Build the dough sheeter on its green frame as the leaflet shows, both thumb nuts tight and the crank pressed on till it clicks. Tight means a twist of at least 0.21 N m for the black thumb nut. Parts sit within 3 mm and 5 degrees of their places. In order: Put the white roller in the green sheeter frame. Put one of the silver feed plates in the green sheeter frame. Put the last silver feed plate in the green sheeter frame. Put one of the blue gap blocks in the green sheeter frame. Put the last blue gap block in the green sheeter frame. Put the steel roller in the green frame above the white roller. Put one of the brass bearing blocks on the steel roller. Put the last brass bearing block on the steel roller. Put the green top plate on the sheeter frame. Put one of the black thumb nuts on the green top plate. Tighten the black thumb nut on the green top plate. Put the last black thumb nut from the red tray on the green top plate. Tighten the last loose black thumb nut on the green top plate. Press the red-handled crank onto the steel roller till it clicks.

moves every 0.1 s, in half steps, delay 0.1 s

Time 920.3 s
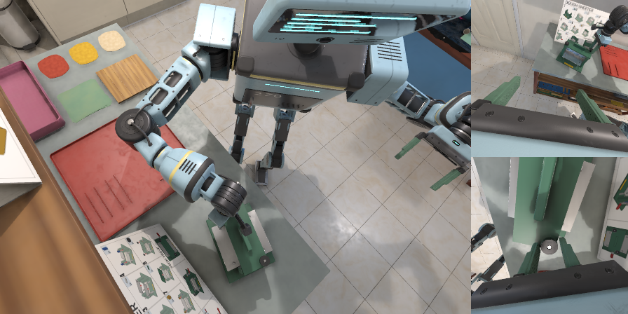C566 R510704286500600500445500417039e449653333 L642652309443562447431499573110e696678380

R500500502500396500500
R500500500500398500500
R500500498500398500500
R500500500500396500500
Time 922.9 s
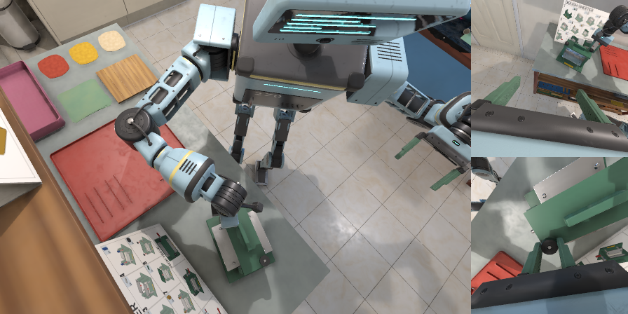C566 R510704286501600500507500400030e449652333 L642652309443562447431499573110e696678380

R500500500500608500500e500500500
R500500500500608500500
R500500500500610500500
R500500500500610500500
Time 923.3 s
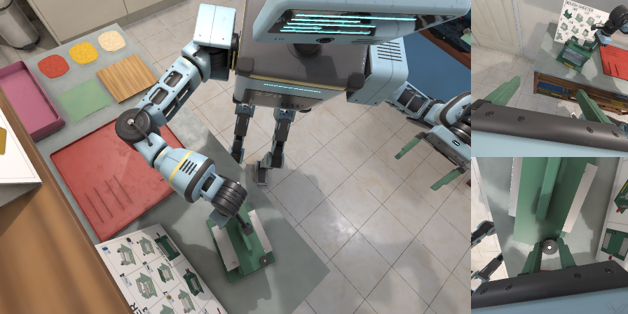C566 R510704286500600500432500426030e449652333 L642652309443562447431499573110e696678380

R500500500500610500500
R500500500500610502500
R500500500500608502500
R500500500500610500500e500502500
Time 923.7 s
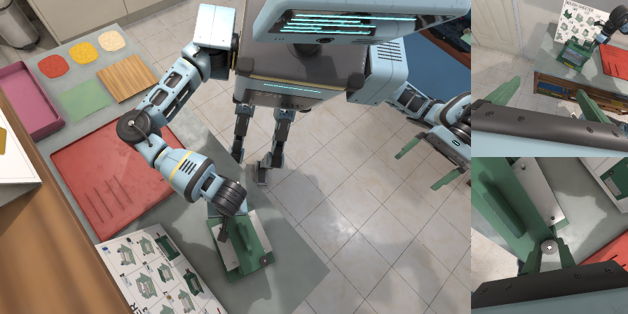C566 R510704286501600500400501500030e449655333 L642652309443562447431499573110e696678380

R500500500500610502500
R500500500500610502500
R500500500500612500500
R500500500500612500500
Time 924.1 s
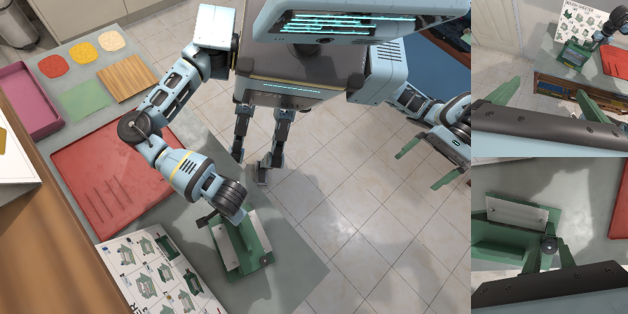C566 R510704286500600499431500572031e449656333 L642652309443562447431499573110e696678380

R500500500500606500500
R500500500500566500500e502500500
R500500500500524500500
hold
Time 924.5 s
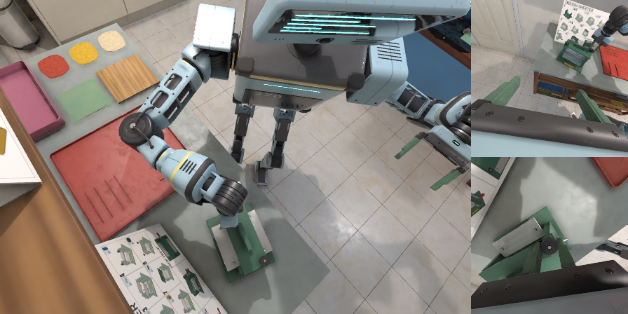C566 R510704287500600500493500600029e450657333 L642652309443562447431499573110e696678380

hold
R500500500500540500500
R500500500500572500500
R500500500500556500500
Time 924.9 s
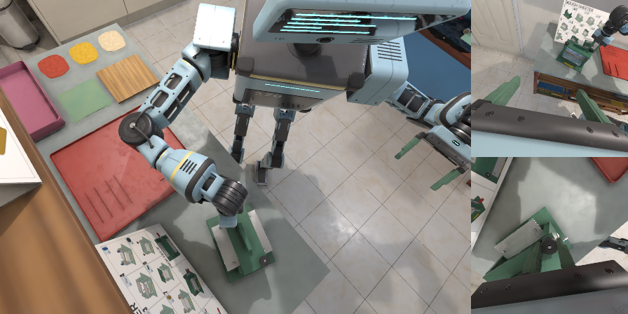C566 R510704287500600500503500600029e450657333 L642652309443562447431499573110e696678380

hold
hold
hold
R500500500500504500515
